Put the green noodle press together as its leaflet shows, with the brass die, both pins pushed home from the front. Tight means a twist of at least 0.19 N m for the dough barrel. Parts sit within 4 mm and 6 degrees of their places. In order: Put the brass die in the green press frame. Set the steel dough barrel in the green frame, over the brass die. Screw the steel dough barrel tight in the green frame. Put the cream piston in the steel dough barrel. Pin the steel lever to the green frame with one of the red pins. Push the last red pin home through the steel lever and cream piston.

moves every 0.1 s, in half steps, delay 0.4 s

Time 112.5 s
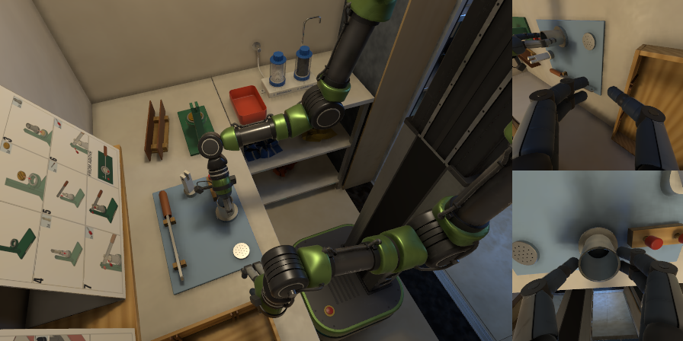C553 R470729392499600502465498594052t500465645i512534647m488534647e546654426 L494701315463580546522556420028t500523645i512478647m488478647e594656324

R503490499t500516497i500486498m500486498
R504476497
R502450487500494504500
R500420473503484508500
R483394462506474514500
R453380459509466518500
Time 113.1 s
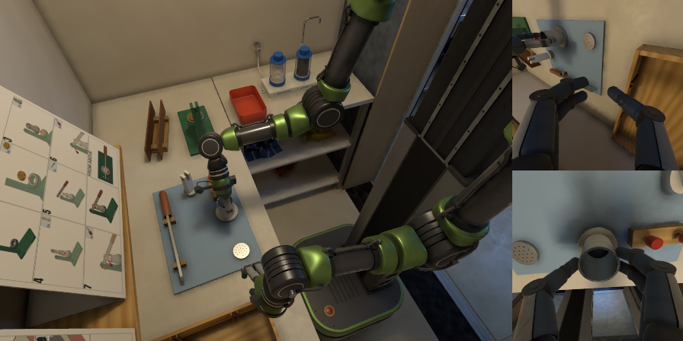C553 R470729392499600502465498593048t500467645i512533647m488533647e547655426 L494701315463580546522556420028t500523645i512478647m488478647e594656324

R416384467512460521500
R383400484513456522500
R360422507516450521500
R349442530520448519500
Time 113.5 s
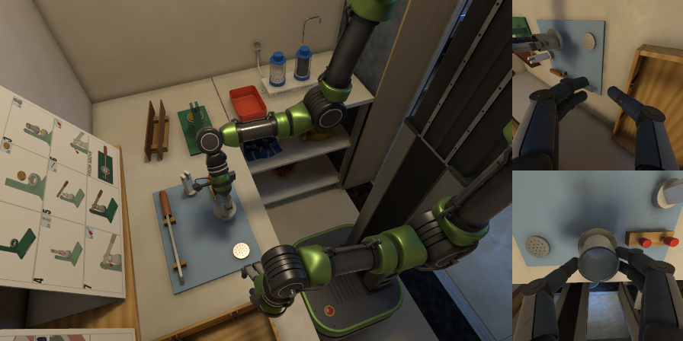C553 R467715387492600504455493589048t500467645i512532647m488533647e546654425 L494701315463580546522556420028t500523645i512478647m488478647e594656324

R347458551521444517500
R350468568524442514500
R359476586523438512500
R368482600525436508500
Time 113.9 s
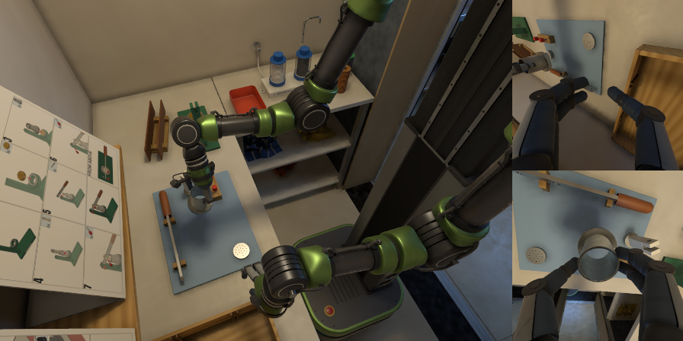C553 R446702386479598508435480573048t500467645i512532647m488532647e529649420 L494701315463580546522556420028t500523645i512478647m488478647e594656324

R381486618525434504500
R395488631527430500500
R415490645525428495500
R435490658525424490500
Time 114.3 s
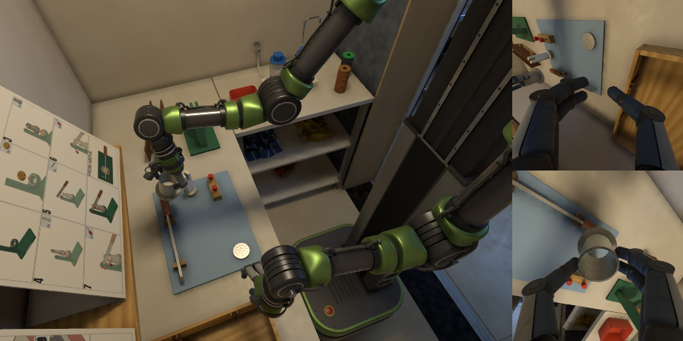C553 R423698399470595512417468545048t500467645i512532647m488532647e510638419 L494701315463580546522556420028t500523645i512478647m488478647e595656324

R458490665523422485500
R481488669521420481500
R504488667520422478500
R522488663516422477500
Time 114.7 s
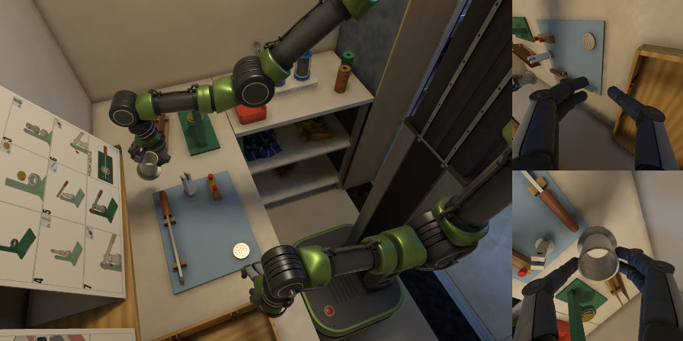C553 R407697420467594512406466506048t500467645i512532647m488532647e494625423 L494701315463580546522556420028t500523645i512478647m488478647e595656324

R539490656513424478500
R551490648510426476500
R566494642508426475500
R577496637506428474500
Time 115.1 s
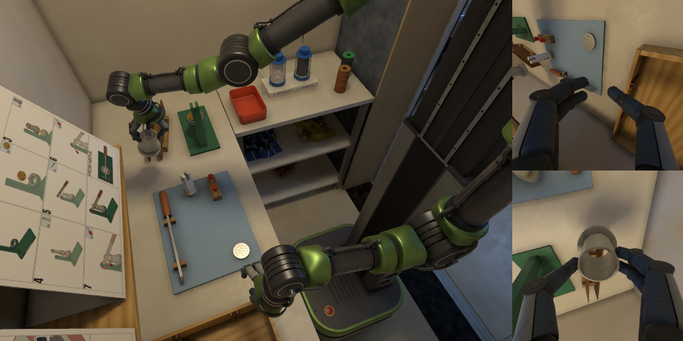C553 R405697447473596508410478462048t500467645i512532647m488532647e488618433 L494701315463580546522556420028t500523645i512478647m488478647e595656324

R587500630504430475500
R592506620501434476500
R591512601499442479500
R583520579499452484500
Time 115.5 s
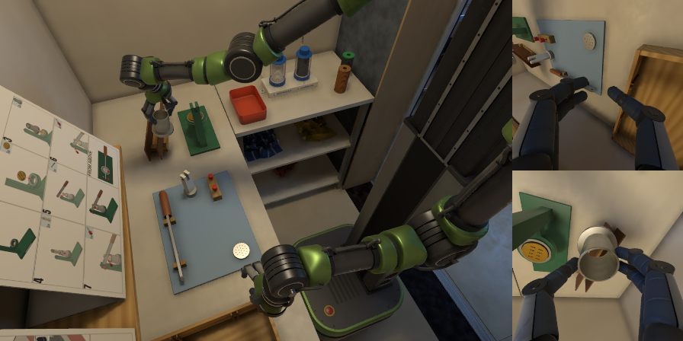C553 R413696470484599503431491429048t500467645i512532647m488532647e495624442 L494701315463580546522556420028t500523645i512478647m488478647e595656324

R568522556499462488500
R549522536500474491500
R531514518500484496500
R516506508501492498500
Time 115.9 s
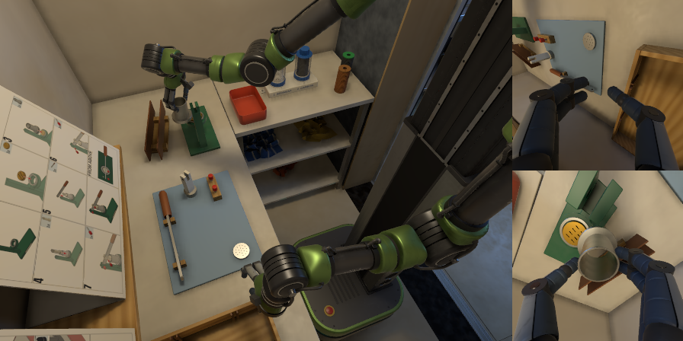C553 R427698488495600499457497410048t500467645i512532647m488532647e505633448 L494701315463580546522556420028t500523645i512478647m488478647e595656324

hold
hold
hold
hold
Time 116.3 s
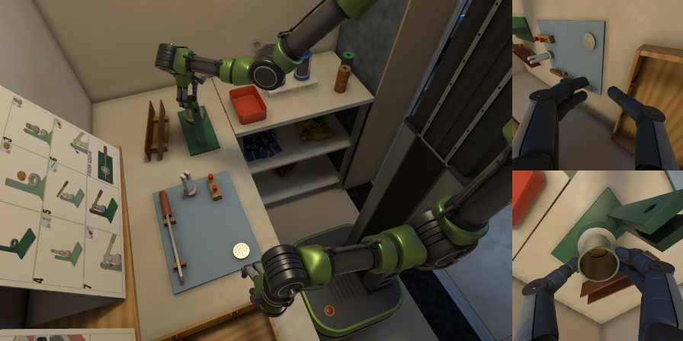C553 R433702492499600498468498405048t500467645i512532647m488532647e510637449 L494701315463580546522556420028t500523645i512478647m488478647e594656324

hold
R504494497
R504494496
hold
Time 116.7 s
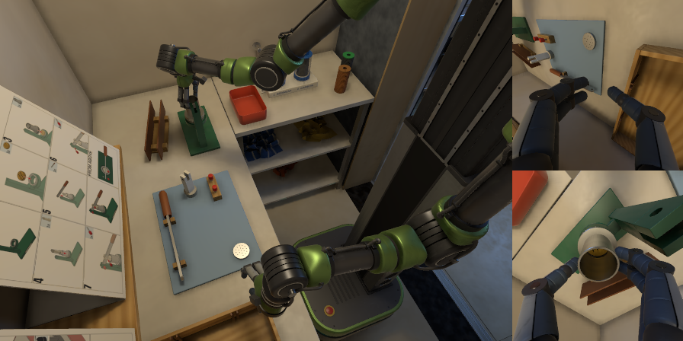C553 R433702492499600498469498405048t500467645i512532647m488532647e510637449 L494701315463580546522556420028t500523645i512478647m488478647e594656324

hold
hold
hold
R505500498
R505506498497500501500
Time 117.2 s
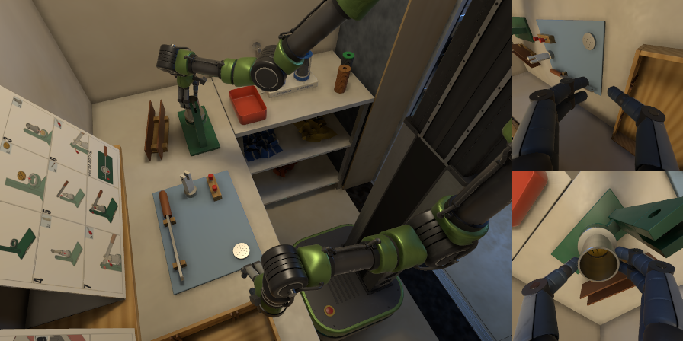C553 R434702492499600498469498405048t500467645i512532647m488532647e510637449 L494701315463580546522556420028t500523645i512478647m488478647e594656324

R505512498
R505510498498502499500
R503506499500512500500
R504500497500524500500
R504498496500548500500
R504498496500570500500
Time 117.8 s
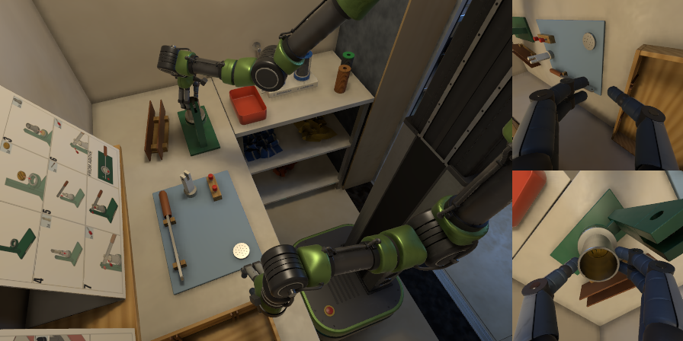C553 R434704492499600497469497405048t500467645i512532647m488532647e510637449 L494701315463580546522556420028t500523645i512478647m488478647e594656324

R506498496500582500500
R506498496500582500500
R506498496500568500500
R506498496501548498500
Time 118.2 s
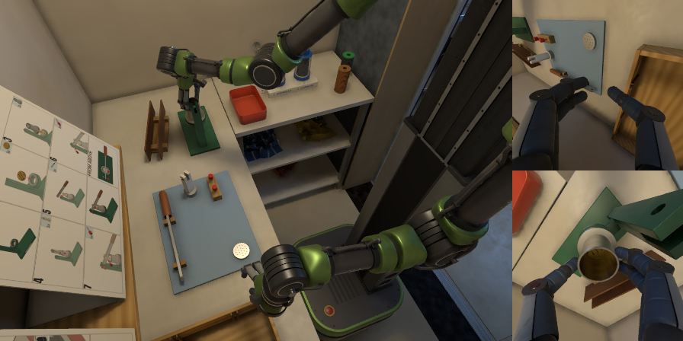C553 R434705492499600498454497411048t500467645i512532647m488532647e507634450 L494701315463580546522556420028t500523645i512478647m488478647e594656324

R506496496500528500500
hold
R505498498498506499500
hold
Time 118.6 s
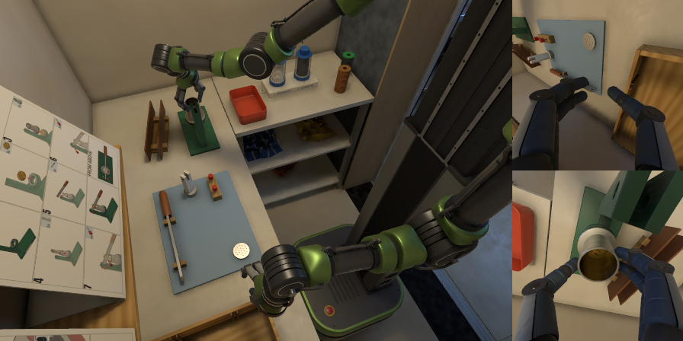C553 R434705492498600499422497437048t500467645i512532647m488532647e500627453 L494701315463580546522556420028t500523645i512478647m488478647e594656324

hold
hold
hold
R504494497500500500500
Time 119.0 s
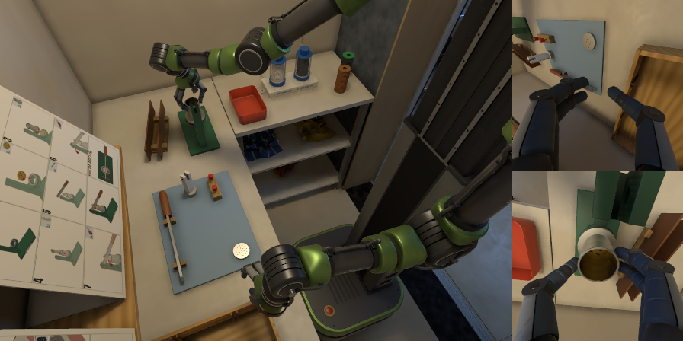C553 R434705492498600499417497445048t500467645i512532647m488532647e499626454 L494701315463580546522556420028t500523645i512478647m488478647e594656324

hold
hold
hold
hold
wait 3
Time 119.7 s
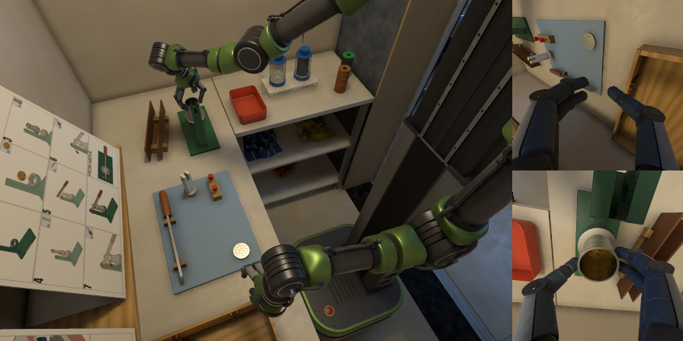C553 R434705492498600498417498445048t500467645i512532647m488532647e499626454 L494701315463580546522556420028t500523645i512478647m488478647e594656324

R505498498500496500500t500511498i500491498m500491498
R506500496500490500500t500503500i500497500m500497500
R506500496500480500500t500499500i500501500m500501500
R506502496498466504500t500498500i500502500m500502500
R507504499490442511500t500497500i500503500m500503500
R506506501479416519500t500496500i500505500m500504500
R504506504463396524500t500493500i500506500m500506500
R504506506454384524500t500495500
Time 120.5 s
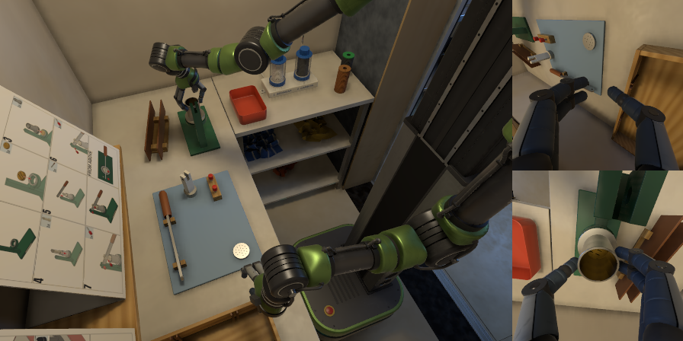C553 R434705492498600498420497440051t500465646i512533647m488534647e500627453 L494701315463580546522556420028t500523645i512478647m488478647e595656324

R500504509456376516500t500498500m500503500
R498504508464370509500
R496502504479366503500
R496498500490366502500
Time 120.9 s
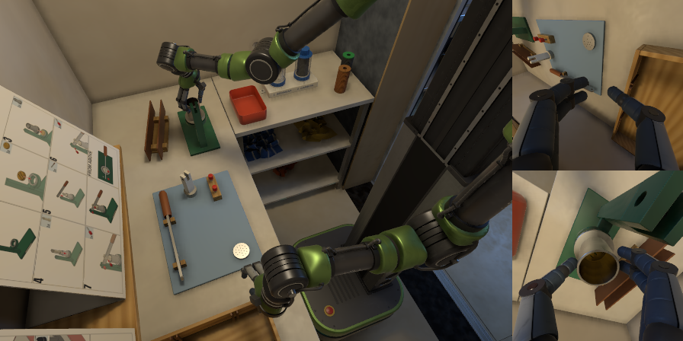C553 R434706491493598483455481413062t500460646i512538647m488539647e510635454 L494701315463580546522556420028t500523645i512478647m488478647e594656324

R497498496497376501500
R497496496502392501500
R499496497502418501500
R501496498502442501500
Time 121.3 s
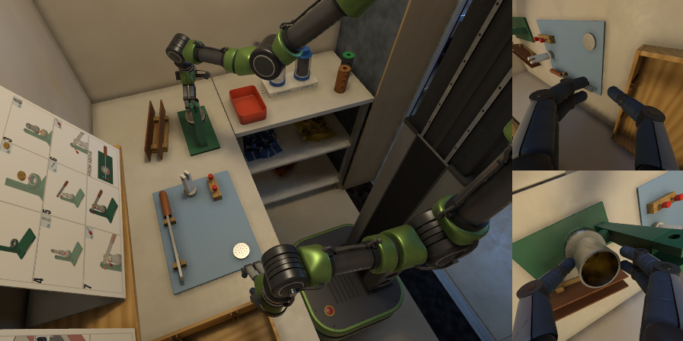C553 R434707492509593463521462410064t500458646i512540647m488540647e508632458 L494701315463580546522556420028t500523645i512478647m488478647e594656324

R503498499499466502500
hold
hold
hold
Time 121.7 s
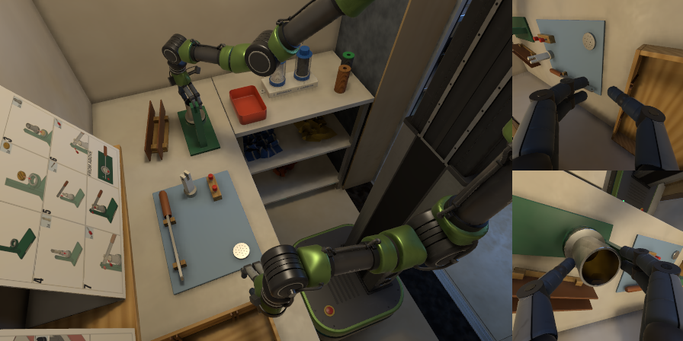C553 R433707492527593474567462436064t500458646i512540647m488540647e506631458 L494701315463580546522556420028t500523645i512478647m488478647e594656324

hold
R504496497500502500500t500504500i500496500m500496500
R504496497500506500500t500505500i500495500m500495500
R504498497500508500500t500501500i500495500
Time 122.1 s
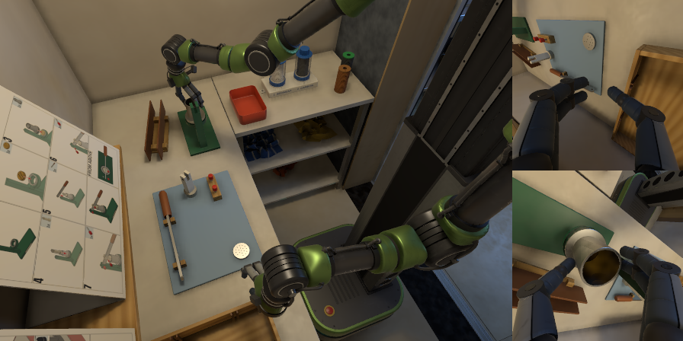C553 R433707492529593477573462443064t500459646i512540647m488540647e506631458 L494701315463580546522556420028t500523645i512478647m488478647e594656324

R504498497500508500500t500499500i500495500m500495500
R505498498500508500500i500495500m500494500
R504496500500510500500t500505499i500497499m500497499
R504498500500520500500t500513498i500493498m500493498
R504498500500536500500t500521496i500488497m500488497
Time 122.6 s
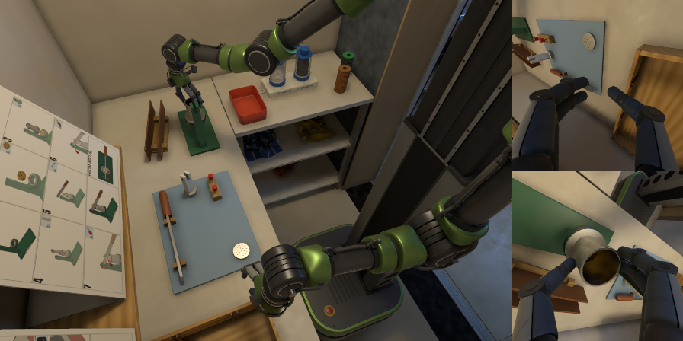C553 R433707492529593476572462441059t500460646i512535647m488536647e506631458 L494701315463580546522556420028t500523645i512478647m488478647e594656324

R506496501501566498500t500521496i500487497m500487497
R511496501501596498500t500522496i500484497m500485497
R513496502500620500500
R513496500500636500500
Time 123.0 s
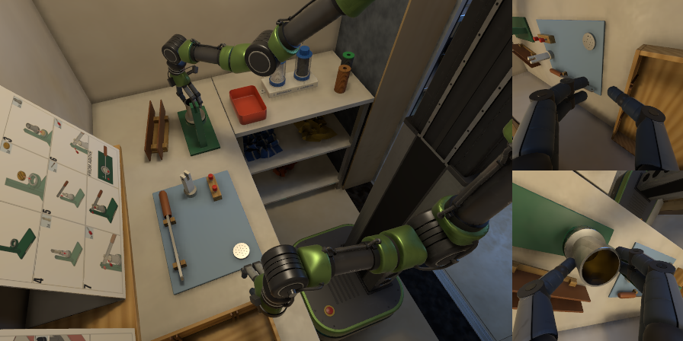C553 R433707492527593474567462436054t500461645i512532646m488532646e507631458 L494701315463580546522556420028t500523645i512478647m488478647e594656324

R513496500500642500500
R514496498499646497500
R515496496499646497500
R516496495499646497500
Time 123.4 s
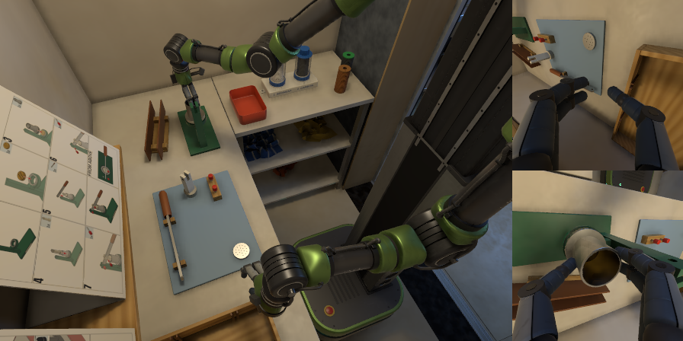C553 R433707492511593464528463412052t500462645i512531646m488531646e510634458 L494701315463580546522556420028t500523645i512478647m488478647e595656324

R515496492498646499500
R513496491498644499500
R513496491498634499500
R512496490498618499500
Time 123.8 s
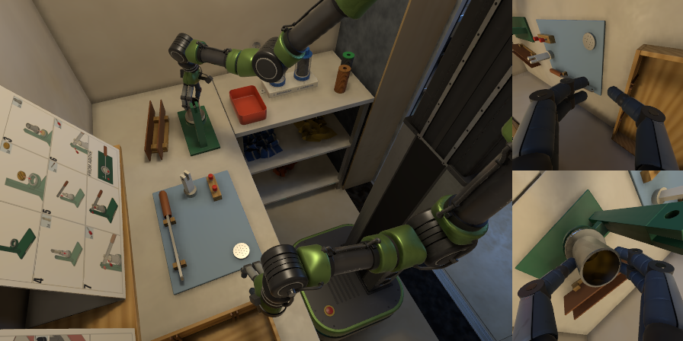C553 R434707492482593467457463418052t500462645i512531647m488531647e514637456 L494701315463580546522556420028t500523645i512478647m488478647e595656324

R512496490498592499500
R509496491498564499500t500520496i500483496m500483496
R508496493498536499500
R508496493497518501500
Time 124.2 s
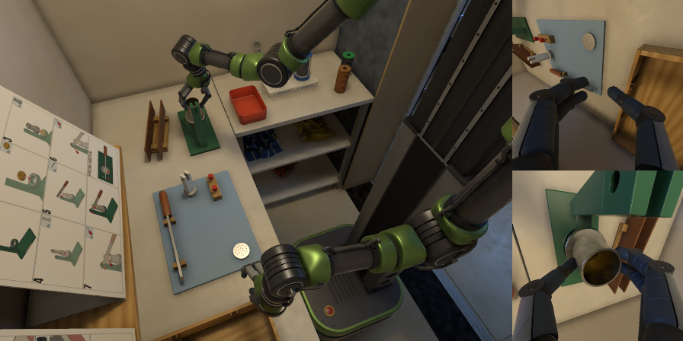C553 R434707492464593489412462470052t500463645i512532647m488532647e516639454 L494701315463580546522556420028t500523645i512478647m488478647e595656324

hold
hold
hold
hold
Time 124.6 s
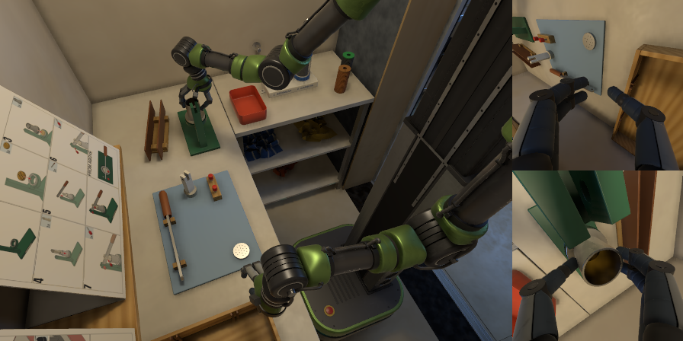C553 R434707492463593502407463502052t500464645i512533647m488533647e517640454 L494701315463580546522556420028t500523645i512478647m488478647e594656324

R504496497500500500500
hold
hold
hold
R503496499
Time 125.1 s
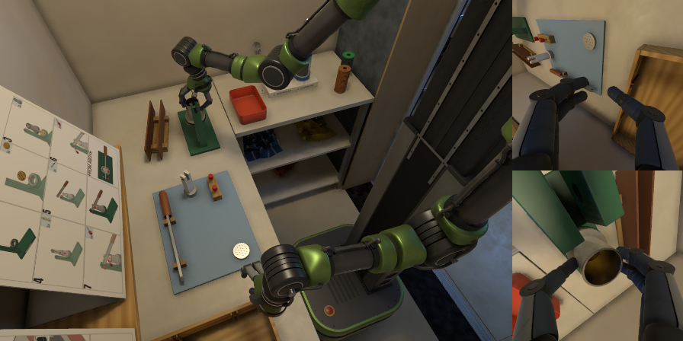C553 R434707492463593502407462504052t500464645i512533647m488533647e517640454 L494701315463580546522556420028t500523645i512478647m488478647e595656324

hold
hold
hold
R506496496500498500500t500513497i500487497m500488497
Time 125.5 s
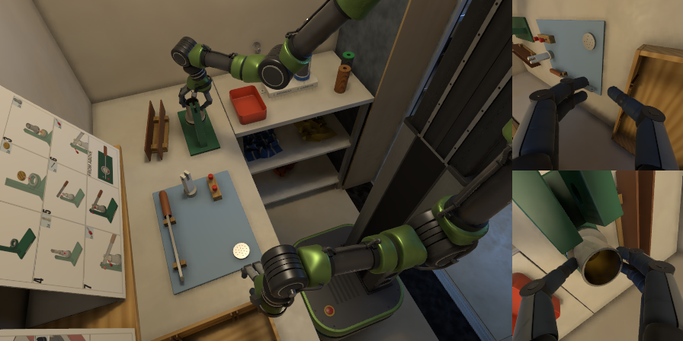C553 R434707492463593502407463504052t500464645i512533647m488533647e516640454 L494701315463580546522556420028t500523645i512478647m488478647e594656324

R508496493499492502500t500504499i500496499m500496499
R510496494499480502500t500499500i500501500m500501500
R509496496499462502500t500498500i500502500m500502500
R505496498500432500500t500496500i500503500m500502500
R504496502500402500500t500495500i500504500m500504500
R501496503500376500500t500497500i500504499m500505499
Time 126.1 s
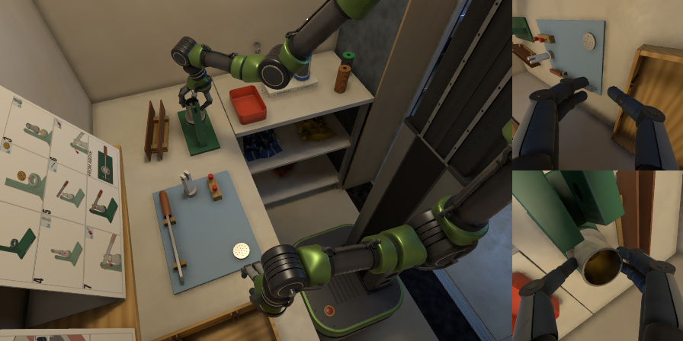C553 R434707492463593501407463501054t500463645i512535647m488535647e517640454 L494701315463580546522556420028t500523645i512478647m488478647e594656324

R499498506500362500500
R499498506500356500500i500501500m500501500
R497498505502354501500
R498498504502352501500m500499500
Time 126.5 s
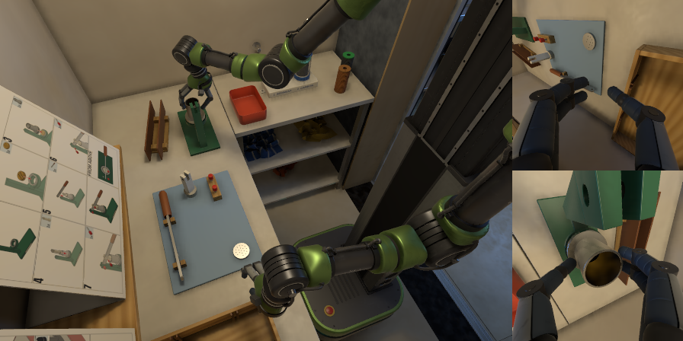C553 R435707492466593484416462461063t500459645i512539647m488539647e516639455 L494701315463580546522556420028t500523645i512478647m488478647e594656324

R497496501502352501500
R496496498502352501500
R496496498502356501500
R496498498502366501500t500501501
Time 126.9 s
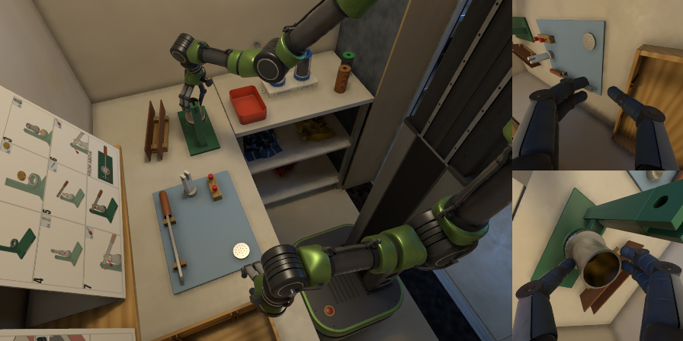C553 R434707492487592464469462413064t500459645i512540647m488540647e512635457 L494701315463580546522556420028t500523645i512478647m488478647e594656324

R496498498502380501500
R499498497502408501500
R499496497501434503500t500502500
R501496498499462502500
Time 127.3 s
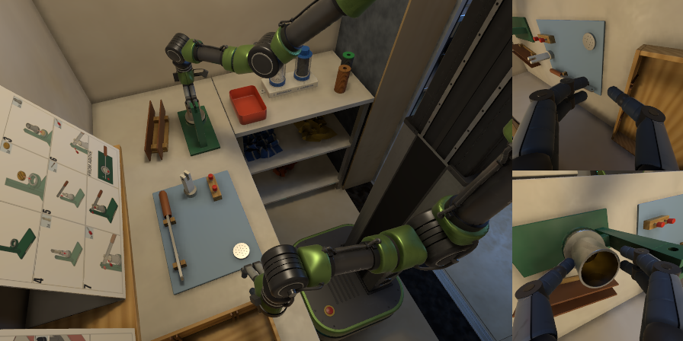C553 R434707492517592466540462417065t500458645i512540647m488540647e508632459 L494701315463580546522556420028t500523645i512478647m488478647e594656324

hold
R503498499500494500500
hold
R504498497
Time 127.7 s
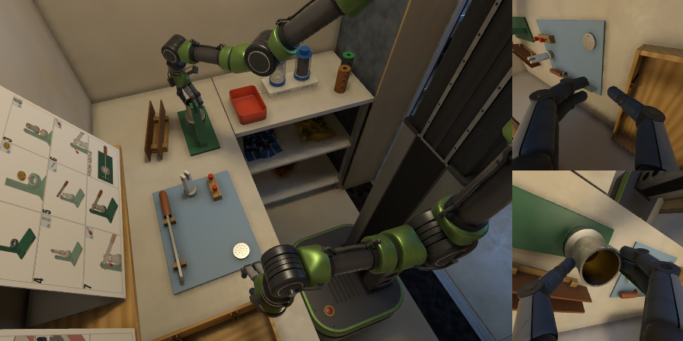C553 R433707492529593476572462441064t500459646i512540647m488540647e506631458 L494701315463580546522556420028t500523645i512478647m488478647e594656324

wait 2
R505496498500502500500i500495500m500495500
R504496500500504500500
R504498500500508500500i500495500m500495500
R503498499500508500500t500500499i500495500m500495500
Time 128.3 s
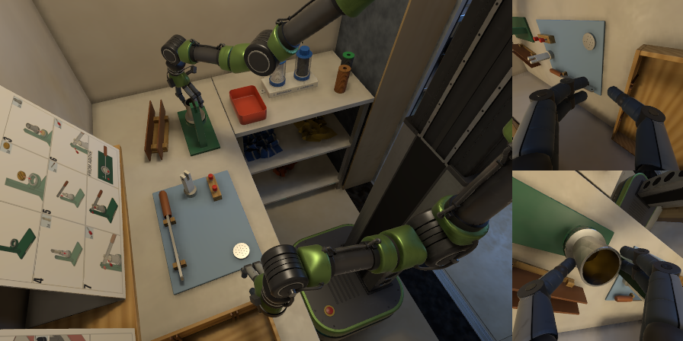C553 R433707492530593477573462443064t500459646i512540647m488540647e506631458 L494701315463580546522556420028t500523645i512478647m488478647e594656324

R503498499500508500500i500495500m500495500
R504496500500510500500t500505499i500497499m500497499
R504496500500520500500t500513499i500493499m500493499
R504496500500536500500t500520497i500488497m500488497
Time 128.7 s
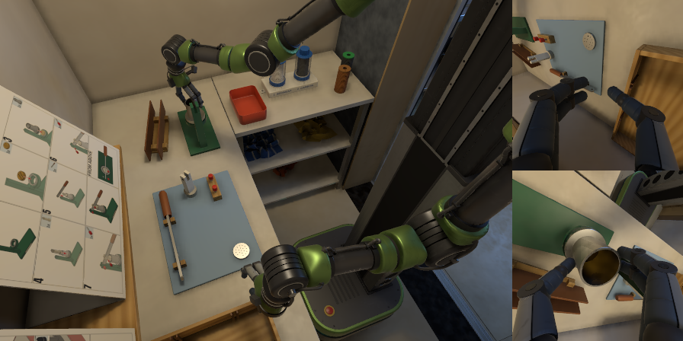C553 R433707492529593476571462441059t500459646i512535647m488535647e506631458 L494701315463580546522556420028t500523645i512478647m488478647e594656324

R506496501500566500500t500520496i500486497m500487497
R509496500500596500500t500521495i500484496m500484496
R511496501500622500500t500521496m500484497
R513496500500636500500
